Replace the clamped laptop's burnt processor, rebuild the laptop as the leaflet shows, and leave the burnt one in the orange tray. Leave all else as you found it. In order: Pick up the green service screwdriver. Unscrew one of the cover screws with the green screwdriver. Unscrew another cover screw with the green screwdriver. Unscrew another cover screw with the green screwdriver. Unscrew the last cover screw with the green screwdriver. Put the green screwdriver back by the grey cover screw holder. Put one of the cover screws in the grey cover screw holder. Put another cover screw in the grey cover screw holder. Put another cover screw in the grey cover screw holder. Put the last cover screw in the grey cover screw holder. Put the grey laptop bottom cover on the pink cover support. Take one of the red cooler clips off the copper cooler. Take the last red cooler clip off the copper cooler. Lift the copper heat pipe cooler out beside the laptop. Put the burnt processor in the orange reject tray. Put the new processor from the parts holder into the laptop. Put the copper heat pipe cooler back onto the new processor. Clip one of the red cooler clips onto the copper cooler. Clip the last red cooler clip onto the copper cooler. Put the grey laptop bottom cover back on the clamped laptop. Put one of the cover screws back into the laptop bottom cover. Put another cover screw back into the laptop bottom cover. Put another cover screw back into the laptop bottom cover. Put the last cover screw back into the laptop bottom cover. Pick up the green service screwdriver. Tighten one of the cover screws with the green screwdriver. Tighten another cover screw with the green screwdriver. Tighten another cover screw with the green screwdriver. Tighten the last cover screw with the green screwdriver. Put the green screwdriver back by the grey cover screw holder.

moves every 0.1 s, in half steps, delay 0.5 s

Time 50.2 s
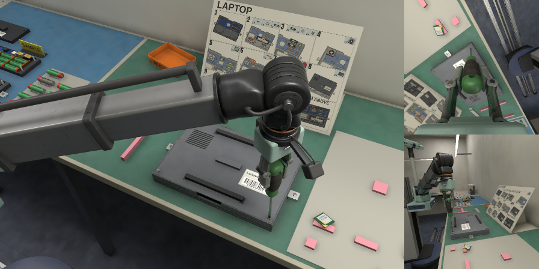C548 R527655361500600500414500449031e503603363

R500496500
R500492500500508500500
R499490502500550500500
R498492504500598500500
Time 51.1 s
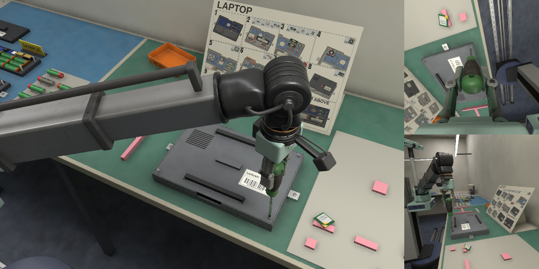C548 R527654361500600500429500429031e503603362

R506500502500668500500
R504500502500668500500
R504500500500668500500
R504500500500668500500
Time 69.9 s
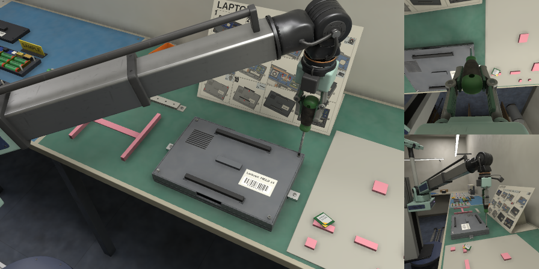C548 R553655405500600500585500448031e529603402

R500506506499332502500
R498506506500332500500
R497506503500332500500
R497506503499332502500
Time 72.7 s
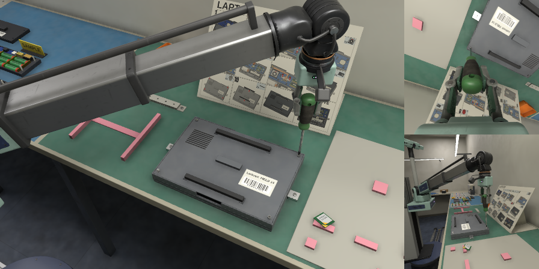C548 R552654407500600500400500501031e528602403

R505500498500668500500
R504498495500668500500
R502498496500668500500
R502498494501668498500
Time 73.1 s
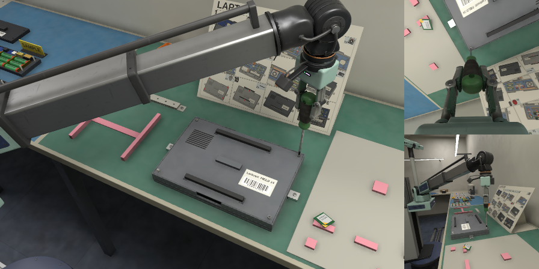C548 R553654407500600500438500578031e528602403

R502500496501668498500
R500500494501668498500
R498500495500666500500
R498500495500666500500
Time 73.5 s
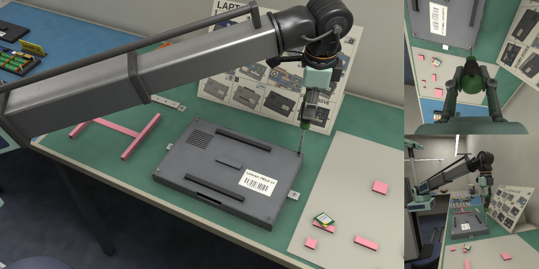C548 R553654407500600500533500594031e529602403

R497500497500668500500
R497500497500660500500
R496506498500618500500
R498510499500562500500
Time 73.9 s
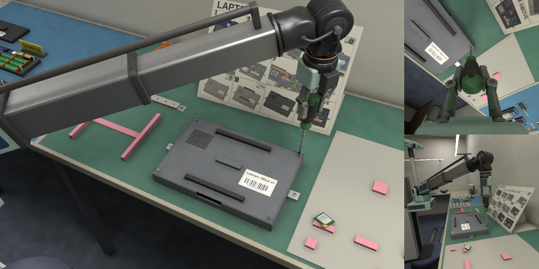C548 R554654406500600500594500533031e529602403

R500510500500482500500
R502506501500414500500
R503504503500366500500
R503504503500344500500
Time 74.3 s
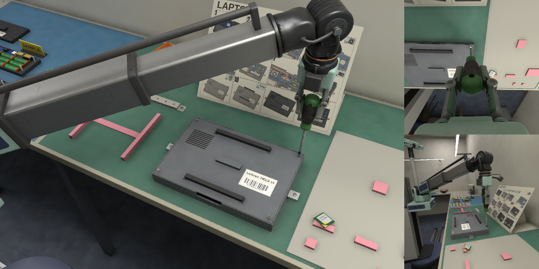C548 R553654405500600500586500449031e529602402

R502504505500336500500
R502504505500334500500
R502504505500332500500
R500504506499332502500
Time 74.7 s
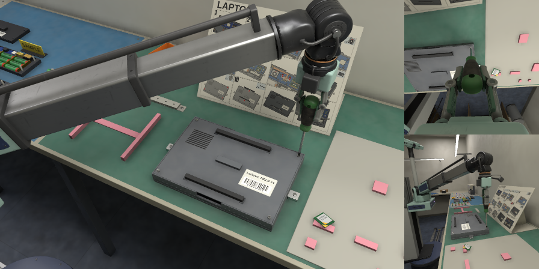C548 R553655405500600500590500456031e529603402

R500504506499332502500
R498504506500332500500
R497504503500332500500
R495504502500332500500
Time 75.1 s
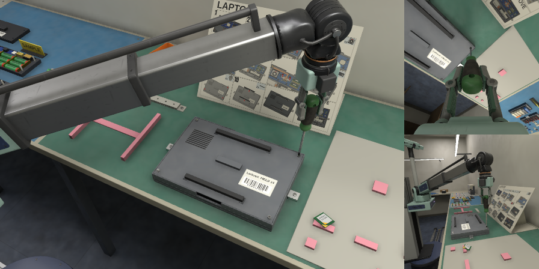C548 R553655406501600500596499529031e529603402

R495502502499332502500
R496502500499332502500
R496502500499332502500
R494502498500332500500
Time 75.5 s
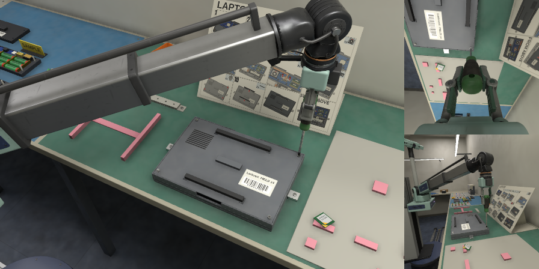C548 R553655407501600500526500596031e529603403

R495502496500332500500
R495502496500332500500
R498502495499332502500
R500502496499332502500
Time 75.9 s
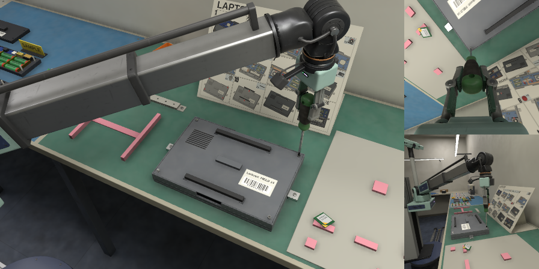C548 R553655407500600500441500581031e528603403

R500502496500332500500
R500502496500340500500
R500502496500382500500
R501502498500430500500
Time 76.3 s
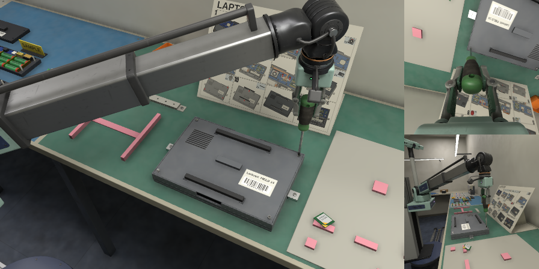C548 R552655407500600500400500505031e528603403

hold
hold
hold
hold
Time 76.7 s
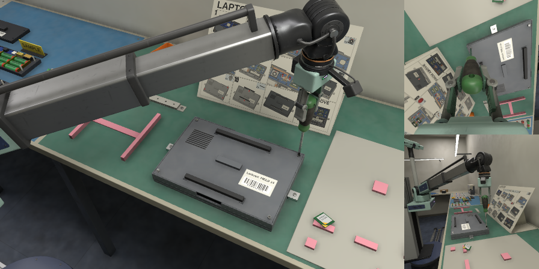C548 R552655406500600500432500426031e528603402

R500496500
R500490500500508500500
R499490502500550500500
R498490504500598500500
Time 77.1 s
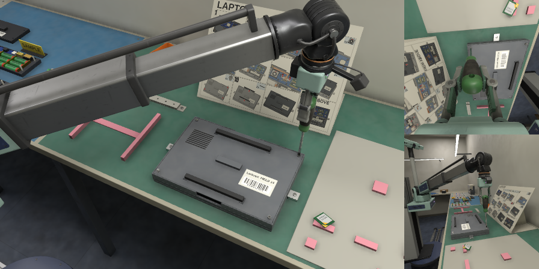C548 R552655406500600500449500414031e528603402

R500496504500636500500
R500498504500656500500
R502500505500664500500
R502500505500666500500
R502500505500668500500
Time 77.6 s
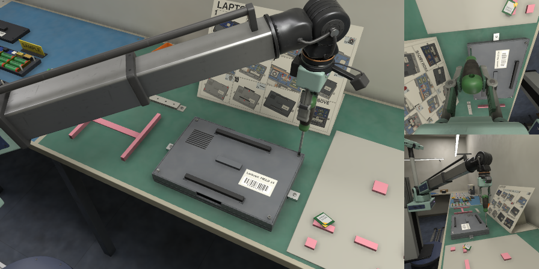C548 R552654406500600500447500415031e528602402

R503500503500668500500
R504498502500668500500
R506498500500668500500
R506500500500668500500
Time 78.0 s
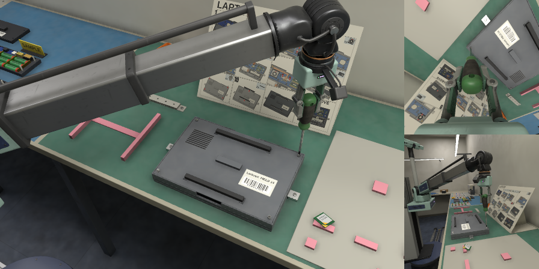C548 R552653406500600500402500478031e528601403

R505500498500668500500
R505500498500666500500
R504500495500666500500
R504498495500668500500
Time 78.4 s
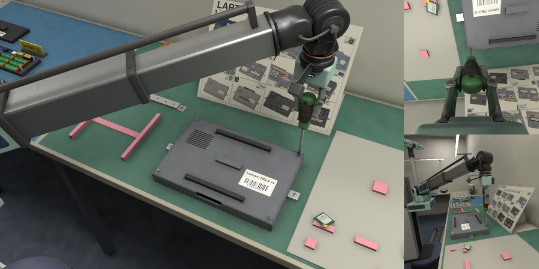C548 R552653407500600500416500554031e528602403

R502500494501668498500
R500498496501668498500
R500500496501668498500
R498500495500668500500
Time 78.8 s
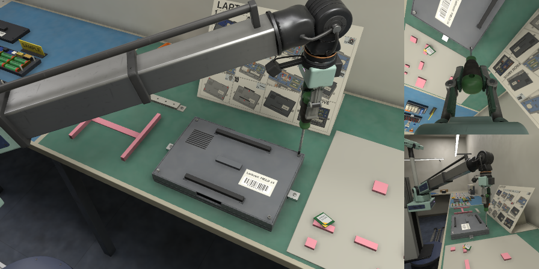C548 R553653407500600500500500600031e529601403

R498500495500668500500
R497500497500668500500
R497500497500660500500
R496506498500618500500
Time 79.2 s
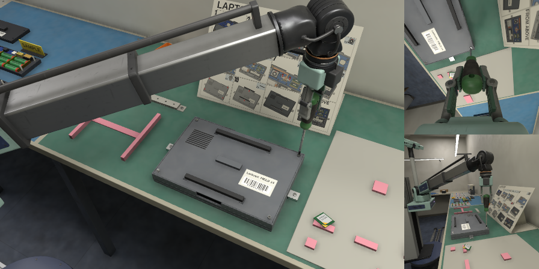C548 R554653406500600500578500563031e529601403

R498510499500562500500
R500510500500480500500
R502506501500412500500
R503502503500366500500
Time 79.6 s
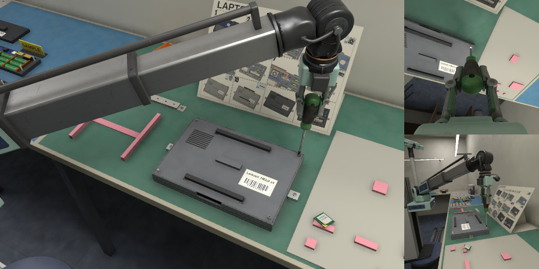C548 R553653405500600500598500478031e529602402

R503502503500346500500
R502502505500338500500
R502502505500334500500
R502502505500332500500
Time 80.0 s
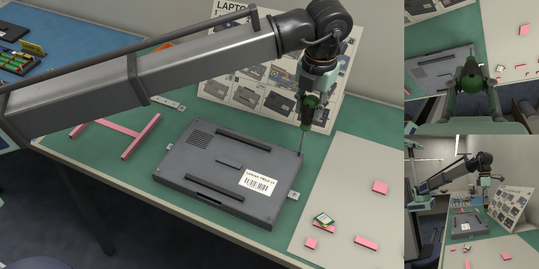C548 R553655405500600500578500438031e529603402

R500502506499332502500
R500502506499332502500
R498502506500332500500
R497502503500332500500
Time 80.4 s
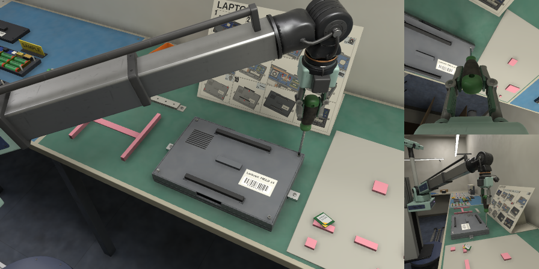C548 R553655406500600500600500497031e529603402

R495502502502332501500
R496502500499332502500
R496502500499332502500
R494502500500332500500
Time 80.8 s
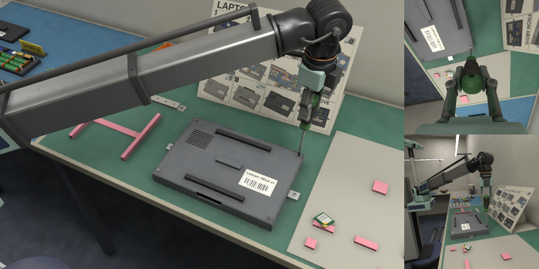C548 R554655407500600500556500583031e529603403

R494502498500332500500
R495502496500332500500
R497502497499332502500
R498502495499332502500
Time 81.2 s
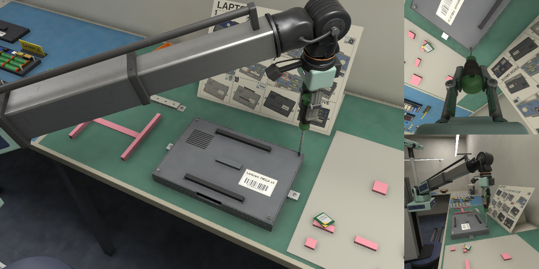C548 R553654407500600500471500596031e528603403

R498502495500332500500
R500502494500332500500
R500500494500342500500
R502496496500382500500
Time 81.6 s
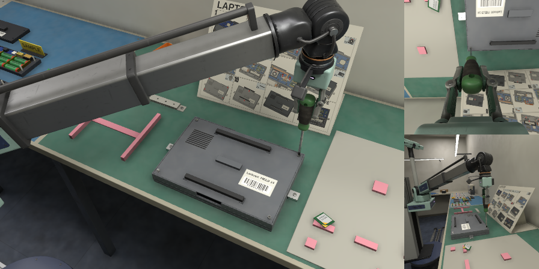C548 R552654407500600500412500547031e528603403

R501490498500438500500
R499488502500518500500
R498490504500588500500
R498496504500634500500
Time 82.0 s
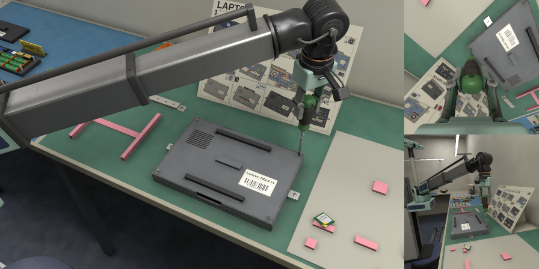C548 R552654406500600500413500450031e528603402

R500498504500656500500
R500498504500664500500
R502498505500666500500
R503500503500666500500
